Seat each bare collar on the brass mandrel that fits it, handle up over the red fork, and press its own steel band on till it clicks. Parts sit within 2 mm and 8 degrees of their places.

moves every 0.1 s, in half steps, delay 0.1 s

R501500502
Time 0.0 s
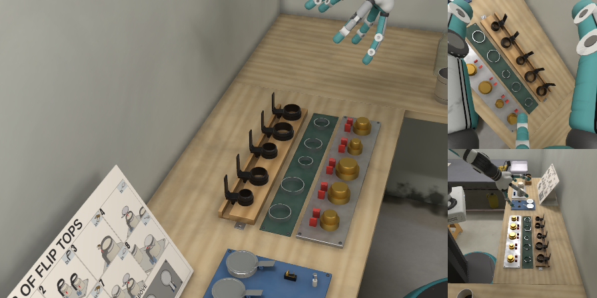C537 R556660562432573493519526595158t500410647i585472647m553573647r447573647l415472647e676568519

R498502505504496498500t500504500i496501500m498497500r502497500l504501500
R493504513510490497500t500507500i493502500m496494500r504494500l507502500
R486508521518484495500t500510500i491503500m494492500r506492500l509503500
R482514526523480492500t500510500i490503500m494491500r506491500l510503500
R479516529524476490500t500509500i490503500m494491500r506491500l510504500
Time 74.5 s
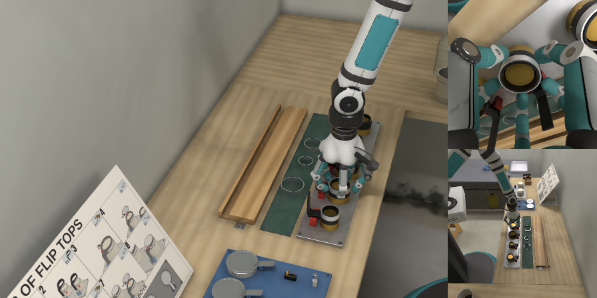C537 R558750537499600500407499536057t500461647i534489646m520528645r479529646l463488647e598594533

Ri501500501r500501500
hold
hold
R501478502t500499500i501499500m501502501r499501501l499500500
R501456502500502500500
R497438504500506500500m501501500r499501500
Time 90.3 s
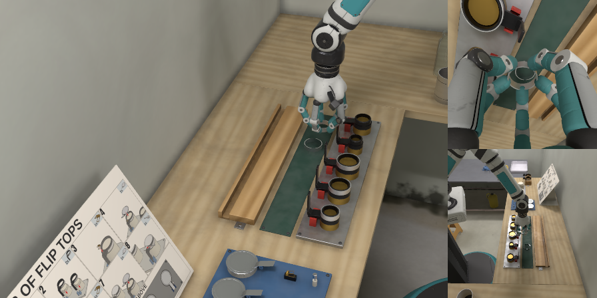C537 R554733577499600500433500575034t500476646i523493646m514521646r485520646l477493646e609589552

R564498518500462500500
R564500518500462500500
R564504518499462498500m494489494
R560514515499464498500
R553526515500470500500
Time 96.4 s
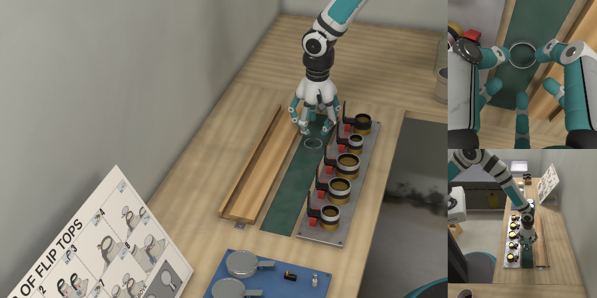C537 R550745593500600500442500581058t500463647i535488646m522530646r478530647l465489647e602600562

R502518499
R502538499499500498500
R502552499
R502554499
R502544499
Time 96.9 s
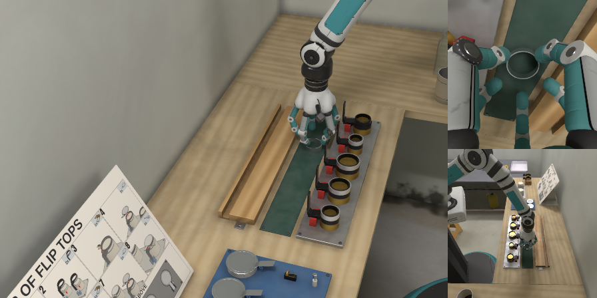C537 R550754593501600500442501581058t500463647i535488646m522530646r478530647l465489647e599605564

R502532499
R502516499
hold
hold
Rt500502500i499500500m500500501r501499500l502500500
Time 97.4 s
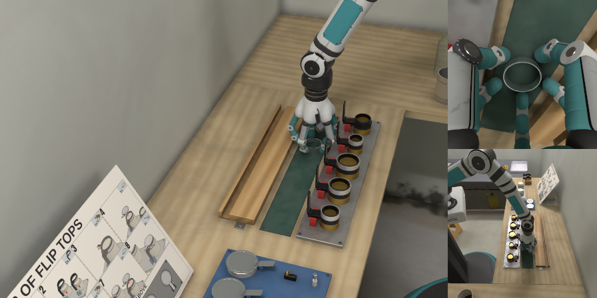C537 R549759593500600500442500581058t500463647i535488646m521530646r478530647l465489647e596610566

Rt500505500i496501500m498497500r503496500l505501500
hold
Rt500505500i496502500m497496500r503496500l505502500
Rt500505500i496502500m498496500r503496500l505502500
Rt500505500i496502500m498496500r503496500
Rt500502500i496501500m497496500r503496500l505502500
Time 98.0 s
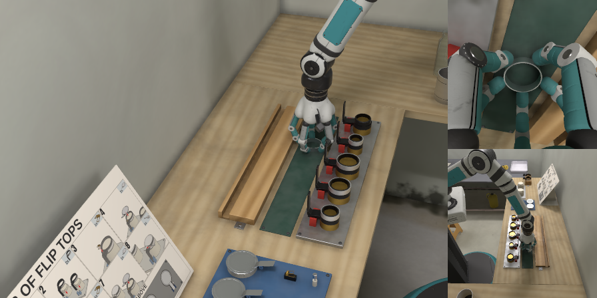C537 R549760593500600500442500581047t500469647i531490646m519526646r481526647l471490647e596610566

Ri499500499m499499499r501499499l502501499
Rt500505498i495502498m496495498r504495498l506502498
Rt500508496i490503495m494491495r506491495l511503495
Rt500510496i488504495m492489495r508489495l513504494
hold
Rt500508497r507490495l511504495
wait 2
R502482499
R502462499
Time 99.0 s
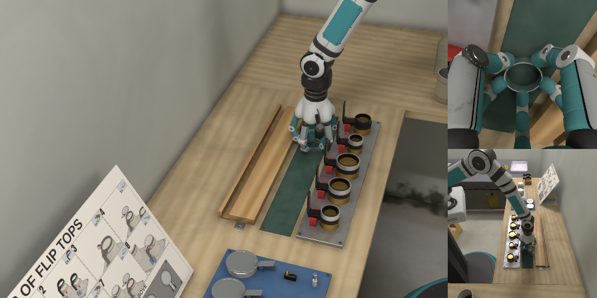C537 R549760593500600500442500581043t500471646i529491646m518525646r483524646l473491646e596610566

R503436501
R508418502500498500500
R520412508500492500500
R533418512500484500500
R551436518500474500500
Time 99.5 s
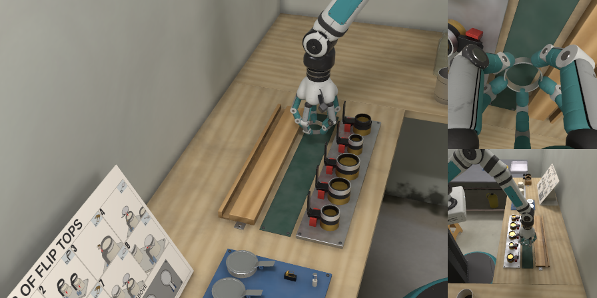C537 R551743593500600500440500580043t500471646i529491646m518525646r483524646l473491646e604598562

R565456524499468498500
R575478530499464498500
R579492533500464500500
R580500532500466500500
R580504530502466499500
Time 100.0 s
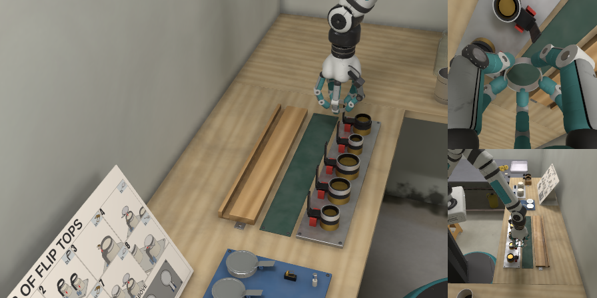C537 R568733600500600500419500559043t500471646i529491646m518525646r483524646l473491646e616588563

R576516528501468497500
R565528524501472497500
R540538515500484500500
R515536503
R504522498
